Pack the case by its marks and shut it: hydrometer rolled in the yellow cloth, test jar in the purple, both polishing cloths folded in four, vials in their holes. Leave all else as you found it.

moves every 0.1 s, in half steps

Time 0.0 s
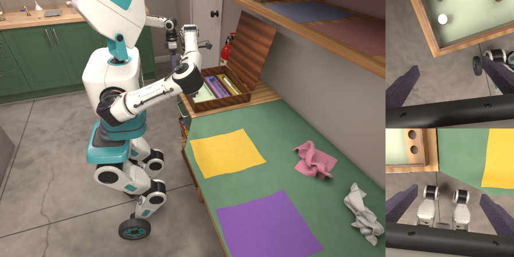C541 R496650495500600500514500401128e495593421 L467672600500600500514500401128e393600613

hold
R502494490
R507486474500502498500
R510474455500502496500
R513466441500504496500
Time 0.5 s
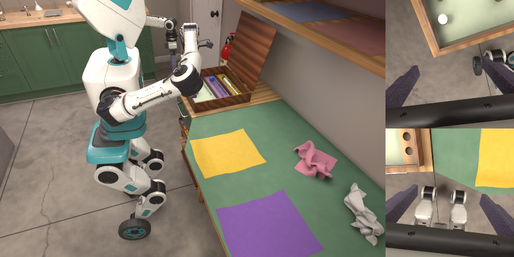C541 R497647490501600500513500401128e494593416 L467672600500600500514500401128e393600613

R517462429500504496500
R519458425500504496500
R516456421500504496500e467476431
R516456421500504494500e459468432
R518456421500504494500e455470436
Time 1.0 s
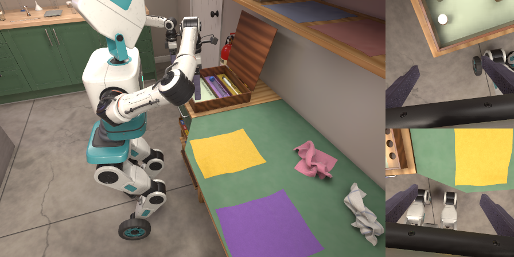C541 R503634467507600501509500400128e488588397 L467672600500600500514500401128e393600613

R518456421498504496500e457478442
R518456421498506496500e453480446
R518456421500506494500e452480450
R518456423500504494500e448480452
R518456421500504494500e448480458
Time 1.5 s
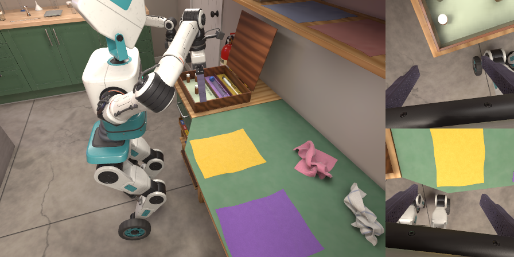C541 R508622446512599501505500400128e474582382 L467672600500600500514500401128e393600613

R518456421498504496500e454488464
R518456421498504496500e467498470
R518456423500506494500e465498472
R518456421500506494500e463494476
R518456421498504494500e473500479
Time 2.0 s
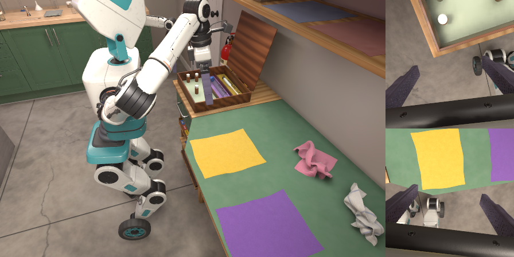C541 R513611426516599501501501400128e463581373 L467672600500600500514500401128e393600613

R518456421498504494500e477500483
R517460429500504494500e471490489
R513464437500504496500e470484493
R512472451498504496500e476484499
R510480465e482488501
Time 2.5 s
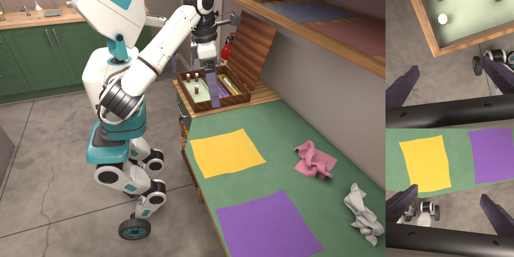C541 R517600407520598500497500400128e456579370 L467672600500600500514500401128e393600613

R507488480e488494501
hold
R500500498500502498500
R500500500
R500500500500500500500
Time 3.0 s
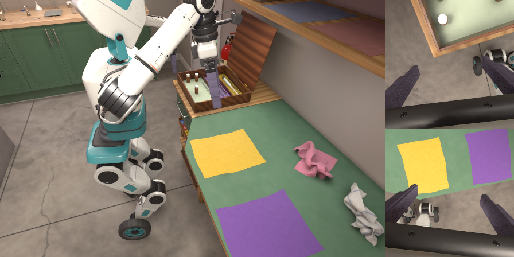C541 R518599405521598500496500400128e455578370 L467672600500600500514500401128e393600613

B500500498
B500500491
B500500482
B500500472
R500500498 B500500464
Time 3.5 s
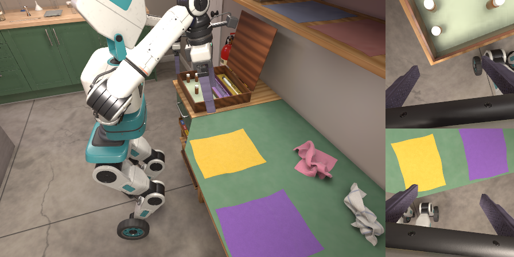C541 R513599398521598498490500400128e449578368 L475672595500600500508500400128e400600613

R498500498 L502500498 B500500456
B500500448
B500500441
B500500436
R500500498 B500500431
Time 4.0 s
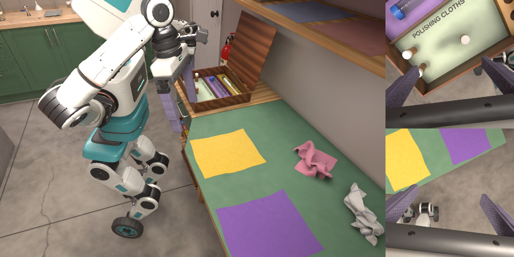C541 R495599379520598494471500404128e425578361 L495672579500600500489500401128e427600611

L502500500 B500500426
B500500423
B500500421
B500500420
B500500419
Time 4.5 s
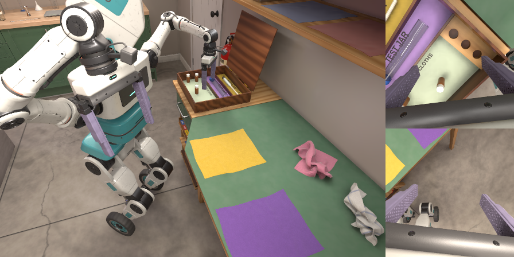C541 R457599355517598488442500419128e389578360 L523672545500600500457500410128e465601599

B500500420
B500500423
B500500426
B500500429
B500500434
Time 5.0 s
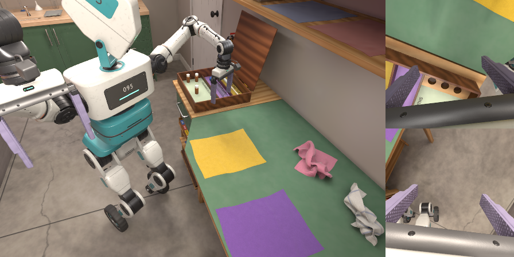C541 R419599345513598484421500438128e355578369 L536672508500600500433500426128e497601576

B500500440
B500500447
B500500454
L500500502 B500500462
R502500502 B500500470
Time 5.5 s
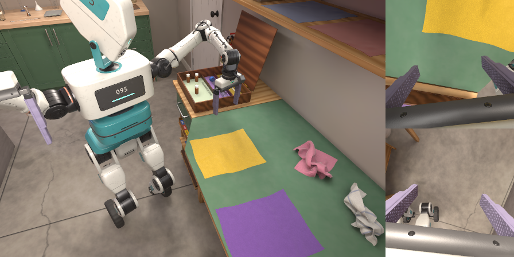C541 R395599344510598482411500454128e334578381 L539672484500600500421500439128e514600556

B500500479
R502500500 L500500500 B500500489
R502500500 L500500502 B503500497
B512500500
R502500498 B527500500
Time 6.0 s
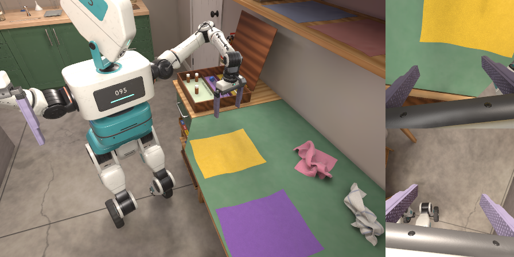C541 R393598343510598481410500456128e332578382 L541672478500600499419500441128e518600551

B542500499
B552500499
B554500500
B550500500
B541500500
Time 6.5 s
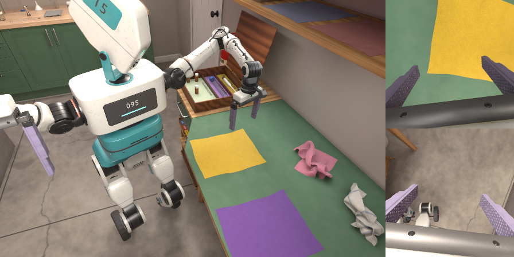C541 R409599320509598482410500456128e347578361 L557672455500600500419500441128e533600529

B528500499
B512500500
hold
B499500500
B501500500
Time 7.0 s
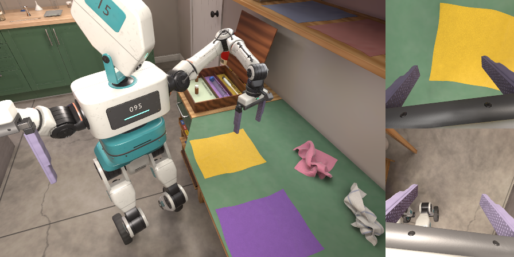C541 R412598316509598481410500456128e352578355 L560672451500600500419500441128e538600523

B503500500
B505500500
B506500500
B506500500
B506500500
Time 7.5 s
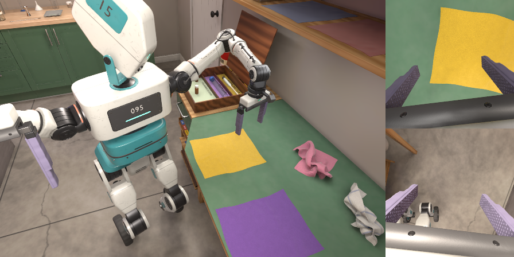C541 R413599314509598482410500456128e353578353 L562672449500600500419500441128e539600521

B507500500
B508500500
B509500500
B509500500
B509500500
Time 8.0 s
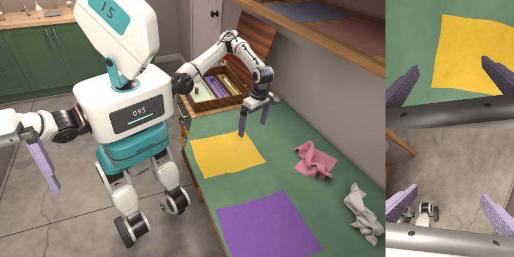C541 R416599310509598482410500456128e356578349 L565672445500600500419500441128e541600518

B510500499
B510500499
B511500500
B511500500
B511500500
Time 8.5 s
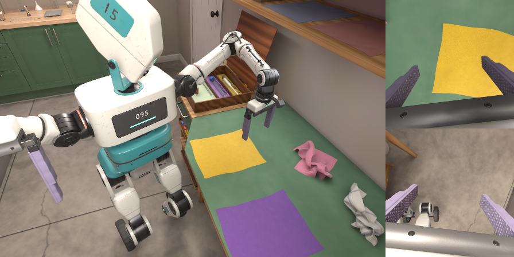C541 R419599305509598481410500457128e359578345 L568672440500600500419500441128e545600513

B510500500
B510500500
B510500500
B510500500
B510500500
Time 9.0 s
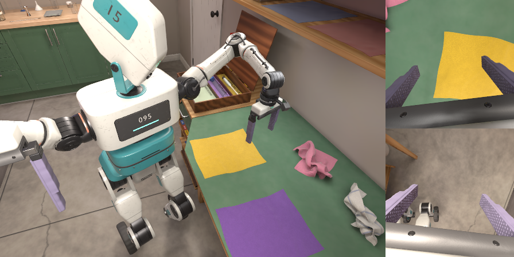C541 R423599301509598482410500457128e362578340 L571672436500600500419500441128e548600508

B510500500
B509500500
B508500500
B508500500
B507500500
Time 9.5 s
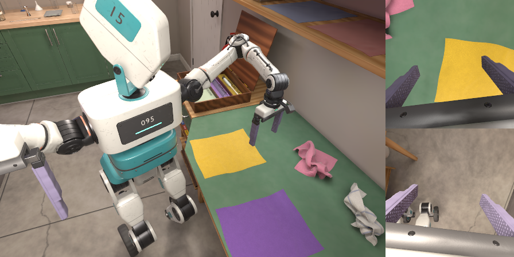C541 R425599297509598481410500457128e365578336 L574672432500600500419500441128e551600504

B506500500
B505500500
B505500500
B504500500
B503500500
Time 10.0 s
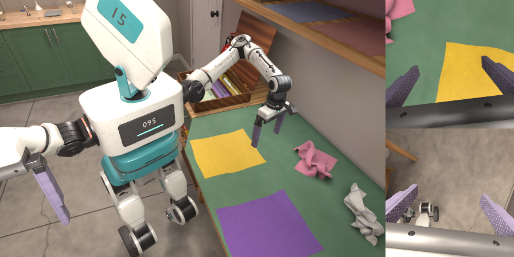C541 R427599295509598482410500457128e367578334 L576672430500600500419500441128e553600502

B502500500
hold
hold
hold
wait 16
B500500503
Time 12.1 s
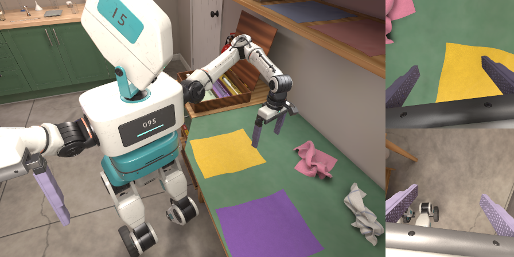C541 R427599294509598481410500456128e367578334 L576672430500600500419500441128e553600501

B500500508
B500500512
B500500514
B500500514
B500500513
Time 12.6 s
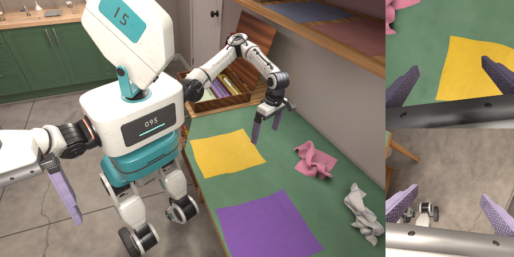C541 R434599294510598482412500452128e371578330 L576672436500600500422500438128e550600506

B500500510
B500500506
hold
hold
B500500490
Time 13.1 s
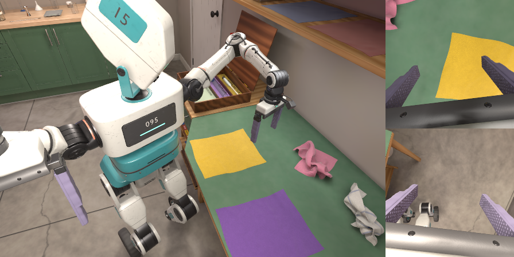C541 R435599294510598482413500451128e373578329 L575672438500600500423500436128e548600508

B500500480
hold
hold
hold
hold
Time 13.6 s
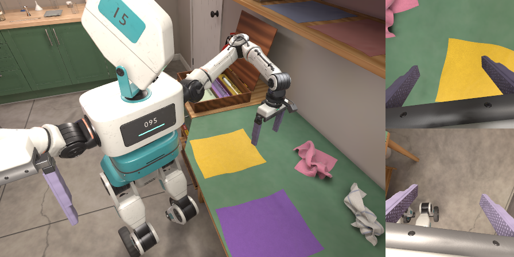C541 R431599294510598482411500454128e370578332 L576672434500600500421500439128e551600504

hold
hold
hold
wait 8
R502508502504504500500
R502516504510510500500
